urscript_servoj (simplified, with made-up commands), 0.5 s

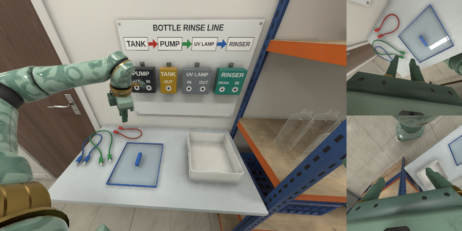R joints 138 42 -82 115 -96 135 -147, 309 -160 1274, 0 0 -100, 0 100 0, 110. L joints 132 73 -113 117 -139 133 -38, 401 421 1107, 2 28 -96, -48 -84 -26, 30. Torso joints 336. Base. Head 29 34. Camera 145 43 1390, 72 39 -57, 48 -88 0
right: servoj([2.4023, 0.7249, -1.4269, 2.0108, -1.6727, 2.3491, -2.5743])
right: rq_move(0)
left: servoj([2.3090, 1.2792, -1.9708, 2.0378, -2.4247, 2.3248, -0.6653])
left: rq_move(186)
set_torso([0.336])
set_base([0.000, 0.000, 0.0000])
set_head([0.4995, 0.6014])

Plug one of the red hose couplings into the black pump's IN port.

left: servoj([2.0631, 1.3369, -1.9304, 1.8994, -2.5410, 2.1253, -0.0571])
set_base([0.000, 0.000, 0.0001])
set_head([0.4975, 0.6011])
